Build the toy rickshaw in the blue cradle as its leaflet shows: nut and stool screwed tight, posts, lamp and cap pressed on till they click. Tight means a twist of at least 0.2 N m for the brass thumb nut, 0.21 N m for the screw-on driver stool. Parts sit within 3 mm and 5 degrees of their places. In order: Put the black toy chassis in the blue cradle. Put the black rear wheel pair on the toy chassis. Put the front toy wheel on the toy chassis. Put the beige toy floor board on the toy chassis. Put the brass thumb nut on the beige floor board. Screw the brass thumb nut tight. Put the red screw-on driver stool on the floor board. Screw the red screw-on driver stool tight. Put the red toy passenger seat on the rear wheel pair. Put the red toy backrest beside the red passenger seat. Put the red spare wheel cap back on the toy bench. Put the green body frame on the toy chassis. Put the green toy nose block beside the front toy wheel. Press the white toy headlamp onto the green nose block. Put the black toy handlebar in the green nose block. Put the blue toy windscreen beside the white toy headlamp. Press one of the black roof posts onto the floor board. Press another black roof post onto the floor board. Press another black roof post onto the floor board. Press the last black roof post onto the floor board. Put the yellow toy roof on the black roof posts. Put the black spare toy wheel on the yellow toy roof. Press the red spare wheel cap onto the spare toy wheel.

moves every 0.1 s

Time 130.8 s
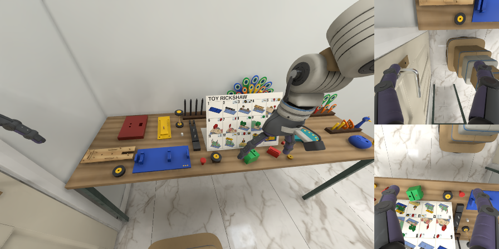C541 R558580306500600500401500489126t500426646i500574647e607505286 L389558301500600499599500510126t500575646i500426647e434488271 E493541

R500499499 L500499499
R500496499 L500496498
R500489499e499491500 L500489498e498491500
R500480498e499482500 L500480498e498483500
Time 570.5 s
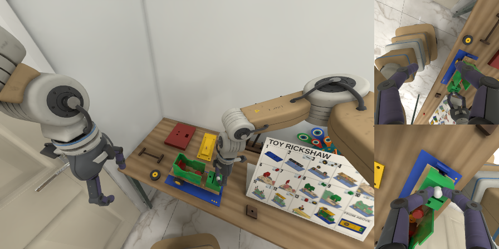C542 R534635314500600499511499401009t500489645i500515646e579537309 L454581287500600500498500600065t500542646i500460647e402497274 E493541

hold
hold
hold
hold
Rt500511495i500482492
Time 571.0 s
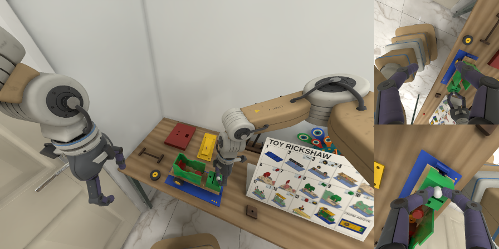C542 R534635313500600498511498401009t500489645i500515646e579537309 L454581287500600500498500600065t500542646i500460647e402497273 E493541

Rt500504499i500494498
Rt500499500i500501500
Rt500497500i500503500
Rt500496500i500503500
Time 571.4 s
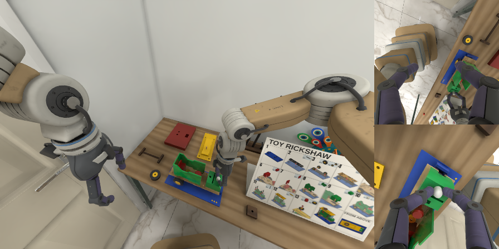C542 R534635313500600498511498401013t500487645i500517646e579537309 L454581287500600500498500600065t500542646i500460647e402497273 E493541

hold
Ri500501500
Ri500499500
Ri500499500
hold
R500497498
R500494498
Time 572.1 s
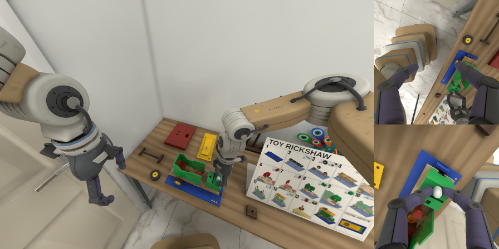C542 R534635313500600498511498401017t500485645i500518646e579537309 L454581287500600500498500600065t500542646i500460647e402497273 E493541

R499490498t500497500
R499487498i500501500
R499485498t500497501
R500490498
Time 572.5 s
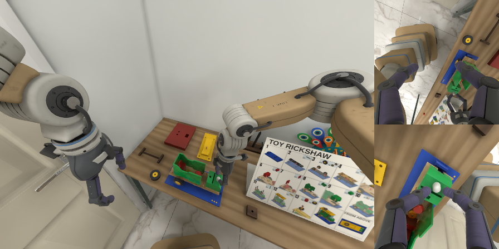C542 R534631313500600498511499401020t500482645i500518646e580534309 L454581287500600500498500600065t500542646i500460647e402497273 E493541

hold
hold
Rt500505500i500496501
R500498499
Rt500505500i500496500
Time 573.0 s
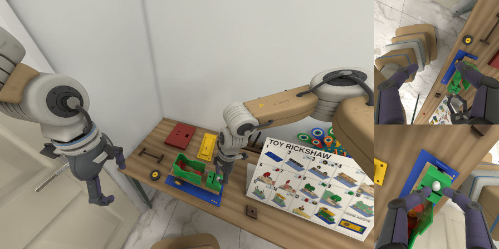C542 R534630313500600498511498401016t500484646i500516647e580533309 L454581287500600500498500600065t500542646i500460647e402497273 E493541

Rt500505500i500494500
Rt500505500i500494500
Rt500505500
Rt500505500i500494500
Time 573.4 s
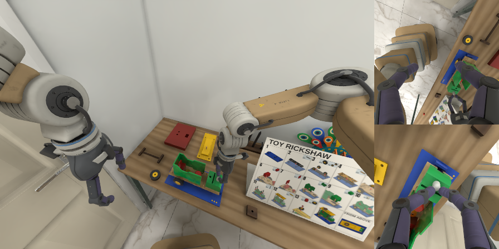C542 R534630313500600498511498401004t500490646i500510647e580533309 L454581287500600500498500600065t500542646i500460647e402497273 E493541

Rt500505500i500494500
Rt500502499i500497498
Rt500508497i500488495
Rt500514493i500480489
Rt500518491i500474486
hold
Ri500475486
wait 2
R500500499
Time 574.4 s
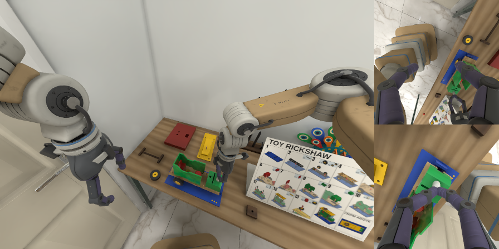C542 R534630313500600498511498401000t500495646i500506646e580533309 L454581287500600500498500600065t500542646i500460647e402497273 E493541

R500502499
R500503499
R500503499
R500504499
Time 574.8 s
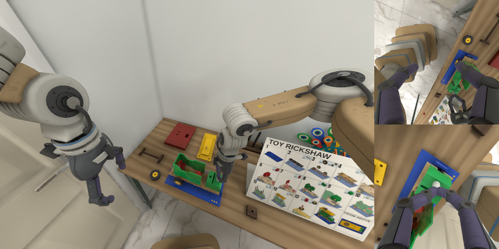C542 R534631313500600498511498401000t500495646i500506646e580534309 L454581287500600500498500600065t500542646i500460647e402497274 E493541

R500505499
R500498499
hold
hold
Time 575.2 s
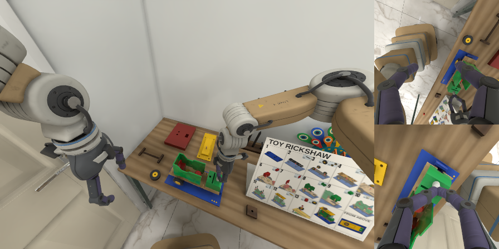C542 R534630313500600498511498401000t500495646i500506646e580534309 L454581287500600500498500600065t500542646i500460647e402497274 E493541

hold
hold
hold
hold
R500497499
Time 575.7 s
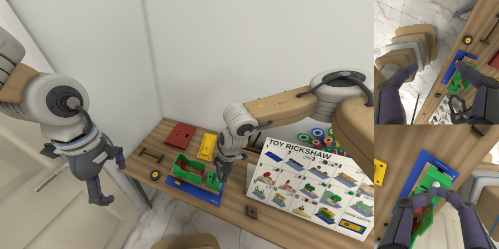C542 R534631313500600498511498401000t500495646i500506646e580534309 L454581287500600500498500600065t500542646i500460647e402497273 E493541

R500494499
R500491499
R500489498
R500482498t500510494i500483491
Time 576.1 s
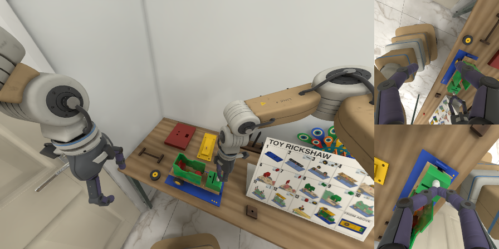C542 R534628313500600498511498401000t500495646i500506646e581532308 L454581287500600500498500600065t500542646i500460647e402497273 E493541

R500474499t500500498i500495497
R500467499t500482500i500516500
R500463499t500491501i500507501e501472493
R500469499t500485501i500517501e499474493
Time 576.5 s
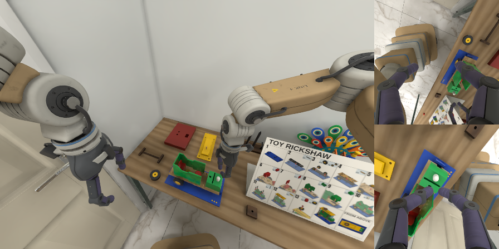C542 R534616313500600499511499401013t500484646i500513646e582524306 L454581287500600500498500600065t500542646i500460647e402497273 E493541

R499477499t500480501i500523501e499483495
R500488499t500473500i500529500
hold
hold
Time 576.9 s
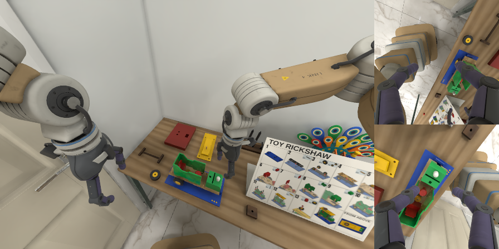C542 R534610313500600498511499401064t500459646i500539647e582519305 L454581287500600500498500600065t500542646i500460647e402497273 E493541

hold
hold
hold
B502497500
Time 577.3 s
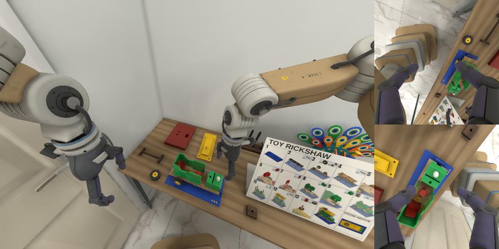C542 R534610313500600498511498401072t500455646i500544647e582519305 L454581287500600500498500600065t500542646i500460647e402497273 E493541

B509487501
B518473501
B526463502
B530457502
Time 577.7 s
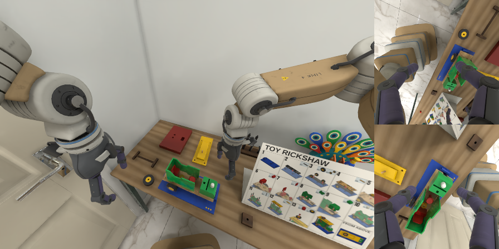C541 R535610314500600498511498401072t500455646i500544647e581519304 L454581288501600500498500600065t500542646i500460647e401497273 E493541

R501499499 B529458502
B524466501
B516477501
hold
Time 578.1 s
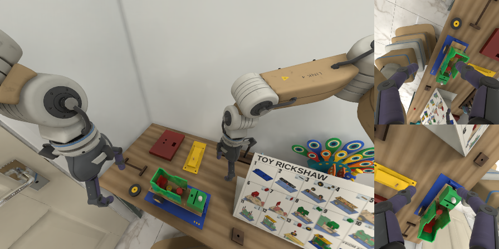C542 R533610312500600498511498401072t500455646i500544647e580519303 L453580286500600500498500600065t500542646i500460647e400497272 E493541

hold
hold
hold
hold
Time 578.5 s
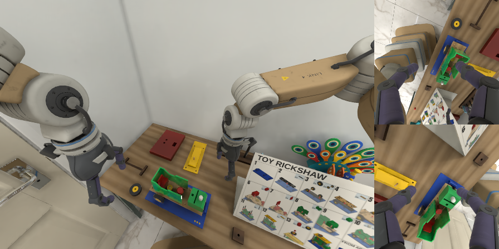C541 R534610313500600498511498401072t500455646i500544647e583519305 L454581287501600500498500600065t500542646i500460647e402497274 E493541

R505492503 L501499500
R510482504e508485493
R517468508e514474486
R524458513e519470481
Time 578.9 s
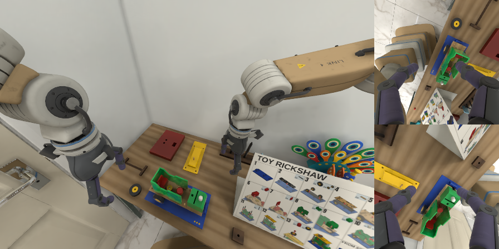C542 R539601316500600499511499401072t500455646i500544647e586513302 L453581287500600500498500600065t500542646i500460647e402497273 E493541

R531454518500502500500e519468477
R535458520501505499500e518473477
R541468524503512499500e519484481
R546481527504518498500
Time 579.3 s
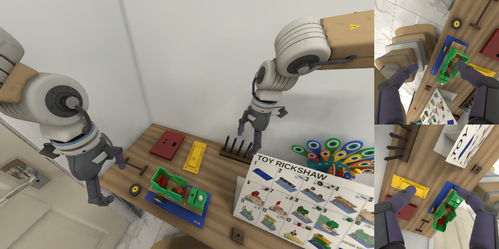C542 R554586325500600501500501400072t500455646i500544647e595503292 L453580287500600500498500600065t500542646i500460647e401497273 E493541

R551490530505523498500
R553498531506526498500
R550506529507525498500
R546515526506522498500
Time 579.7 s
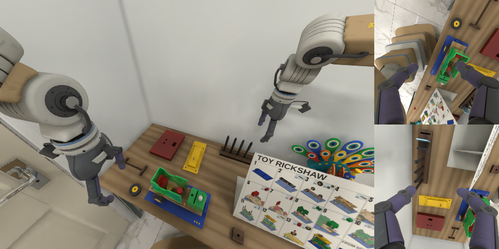C542 R575587337503600508466508406072t500455646i500544647e603505289 L453580287500600500498500600065t500542646i500460647e401497273 E493541

R535529520504515499500
R527544516503509499500
R521555512
R518560510
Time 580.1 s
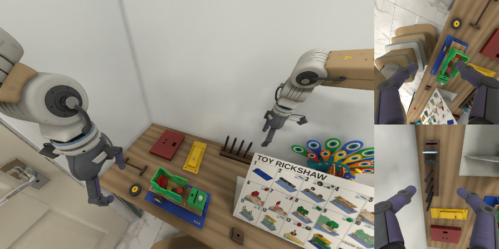C542 R586605344505599510456511411072t500455646i500544647e608516292 L453580287500600500498500600065t500542646i500460647e401497273 E493541

R516560509e504542513
R515562508e503547512
R515558508e500546510
R514555507e496538509
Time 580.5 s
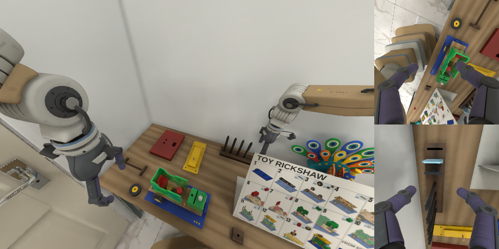C542 R593630348505599509456511411072t500455646i500544647e609533296 L453581287500600500498500600065t500542646i500460647e401497273 E493541

R510542505e495528508
R506528503
R502513501
hold
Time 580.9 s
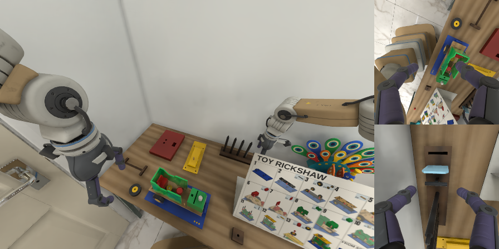C542 R596640349505599510457511411072t500455646i500544647e608541298 L453581287500600500498500600065t500542646i500460647e401497273 E493541

hold
hold
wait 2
R498499498
hold
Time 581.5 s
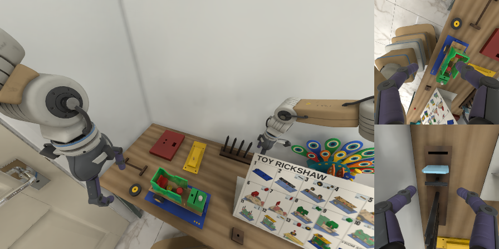C542 R596640349505599511456512411072t500455646i500544647e608541298 L453581287500600500498500600065t500542646i500460647e401497273 E493541

hold
hold
R498503500t500503500i500496500
R498508501500498499500t500507499i500489499
R498513502501497499500t500504500i500494500
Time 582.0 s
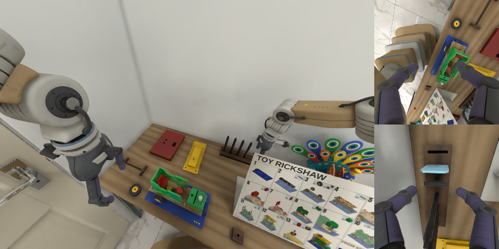C542 R595643350505599510457512410066t500458646i500540646e607543299 L453581287500600500498500600065t500542646i500460647e401497273 E493541

R498516503501497499500t500499500i500501500
R499516502t500497500
R499513501t500498500
R500508500
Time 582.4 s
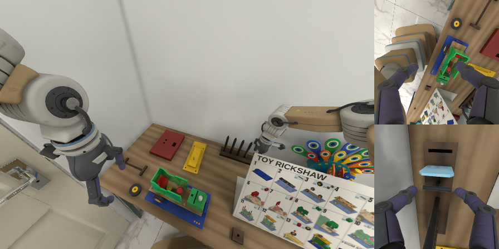C542 R595649351505599511460512409066t500458646i500541646e604547300 L453581287500600500498500600065t500542646i500460647e401497273 E493541

R500505499
R500501499
hold
hold
Rt500505500i500495500
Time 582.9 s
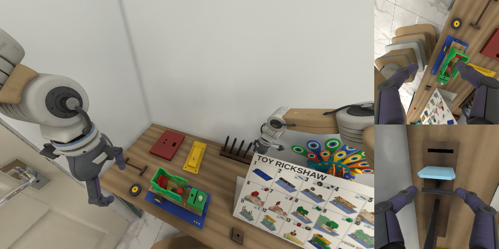C542 R595651351505599511460512409067t500458646i500541646e603548300 L453581287500600500498500600065t500542646i500460647e401497273 E493541

hold
R499499499t500505500i500495500
Rt500505500i500495500
Rt500505500i500495500
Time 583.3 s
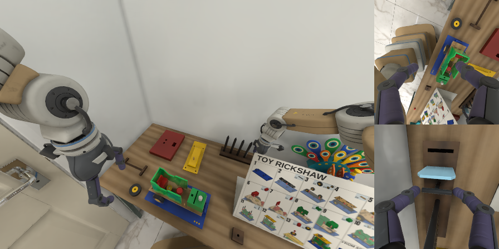C542 R595651351505599511460512409056t500463646i500536647e603549300 L453581287500600500498500600065t500542646i500460647e401497273 E493541

Rt500505500i500495500
Rt500505500i500495500
Rt500505499i500492498
Rt500519495i500472491
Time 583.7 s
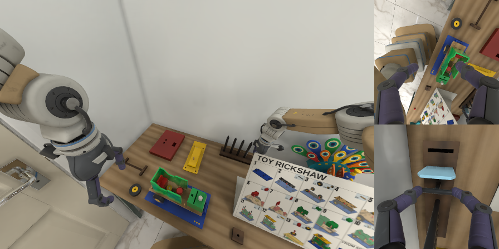C542 R595651351505599511460512409048t500468646i500532646e603549300 L453581287500600500498500600065t500542646i500460647e401497273 E493541

Rt500531488i500455480
Rt500535485i500452476
Rt500526488i500467481
R499497498t500520492i500478490
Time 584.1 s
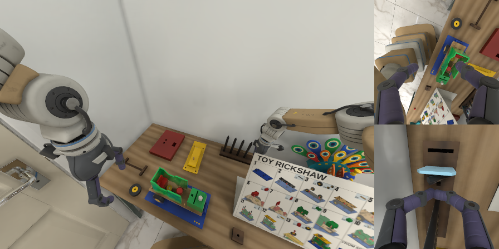C542 R595651351505599511460512409000t500491639i500501636e603549300 L453581287500600500498500600065t500542646i500460647e401497273 E493541

R499498499t500491507i500513511
Rt500493506i500511510
Rt500498504i500508508
Rt500503502i500501503
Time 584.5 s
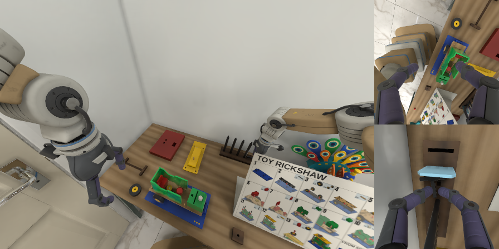C542 R595651351505599511460512409008t500486646i500510647e603549300 L453581287500600500498500600065t500542646i500460647e401497273 E493541

Rt500505500i500496500
Rt500506500i500494500
Rt500505500
Rt500493500i500509500
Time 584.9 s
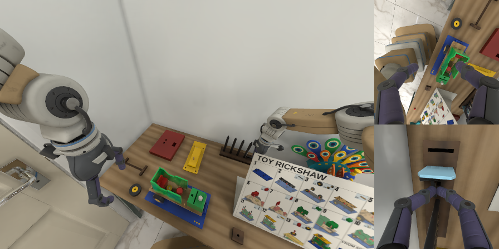C542 R595651351505599511460512409000t500492647i500506647e603549300 L453581287500600500498500600065t500542646i500460647e401497273 E493541

R499496498t500485500i500516500
R499495498
Ri500510500
hold
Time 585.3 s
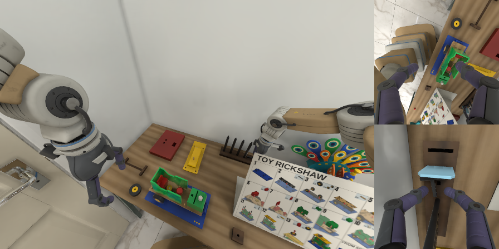C542 R595651351505599511460513409028t500477646i500521647e604548300 L453581287500600500498500600065t500542646i500460647e401497273 E493541

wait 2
Rt500501500
R500498499500499501500
R501499500500498502500i500499500
R502500500501496504500t500505498i500493498
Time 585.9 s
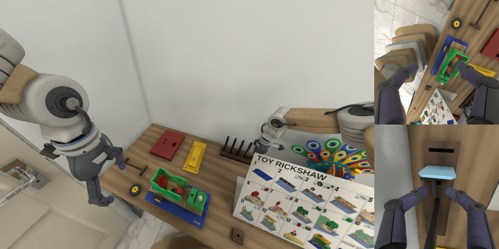C542 R595651352504599511461512409028t500478646i500522647e604548300 L453581287500600500498500600065t500542646i500460647e401497273 E493541

R501500501501494506500t500501500i500499500
R502500501502492507500t500507498i500491497
R502501501502492507500t500501501i500499501e507508495
R502501501502493507500t500508497i500488496
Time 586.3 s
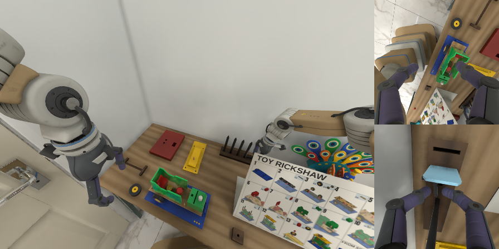C542 R596652352494599513469511405017t500483645i500516645e607550298 L453581287500600500498500600065t500542646i500460647e401497273 E493541

R502501502502494506500t500498501i500503501
R501501501501495505500t500499501i500502501
R499502500501497503500
R498503500
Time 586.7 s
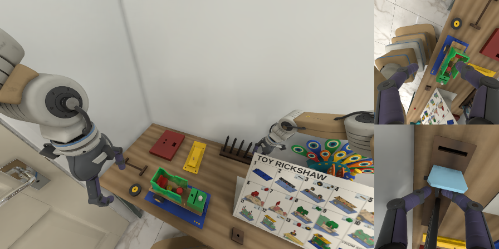C542 R596653353486598514475510404018t500482646i500517646e608552297 L453581287500600500498500600065t500542646i500460647e401497273 E493541

R498503499
R499503499
R499503499
R499503500
